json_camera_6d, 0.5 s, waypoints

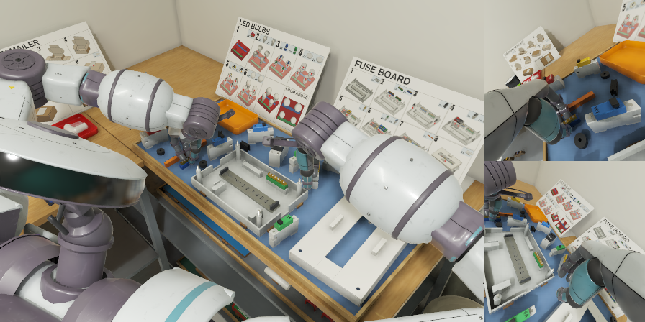R 161 37 966, 5 76 65, 21 -64 74, 21, tips 21 37 153, 34 78 155, 9 79 154. L -166 -13 1240, 1 73 69, 71 48 -52, 8, tips 22 -42 153, 33 -71 155, 10 -70 154. Camera 824, -6 -76 -65
{"right": {"position": [0.161, 0.037, 0.966], "rotation": [-0.975, -0.099, 0.198, 0.215, -0.642, 0.736], "gripper": 0.021, "thumb": [0.021, 0.037, 0.153], "index": [0.034, 0.078, 0.155], "middle": [0.009, 0.079, 0.154]}, "left": {"position": [-0.166, -0.013, 1.240], "rotation": [0.709, -0.489, 0.508, 0.705, 0.482, -0.519], "gripper": 0.008, "thumb": [0.022, -0.042, 0.153], "index": [0.033, -0.071, 0.155], "middle": [0.010, -0.070, 0.154]}}

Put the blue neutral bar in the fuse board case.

{"right": {"position": [0.160, 0.037, 0.966], "rotation": [-0.975, -0.099, 0.198, 0.215, -0.642, 0.736], "gripper": 0.021, "thumb": [0.021, 0.038, 0.153], "index": [0.034, 0.079, 0.155], "middle": [0.009, 0.079, 0.154]}, "left": {"position": [-0.169, -0.058, 1.201], "rotation": [0.710, -0.489, 0.506, 0.704, 0.481, -0.523], "gripper": 0.000, "thumb": [0.022, -0.050, 0.151], "index": [0.033, -0.068, 0.154], "middle": [0.009, -0.067, 0.153]}}
